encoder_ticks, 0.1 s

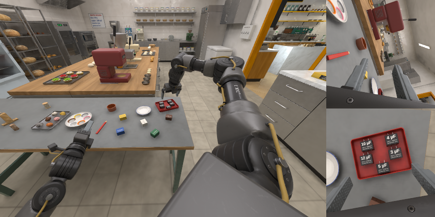R joints 119 64 -121 78 -70 -1 -52, 579 -620 981, 36 -16 -92, -42 -91 0, 110. L joints 46 10 -63 92 10 -28 -80, 668 -95 978, 78 -63 0, -32 -39 87, 46. Torso joints 680. Camera 111 -63 1391, 56 -58 -59, -72 -69 0
3405,2775,672,2939,1252,2039,1460,110,2572,2159,1337,3093,2159,1728,1137,46,680

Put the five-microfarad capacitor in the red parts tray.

done
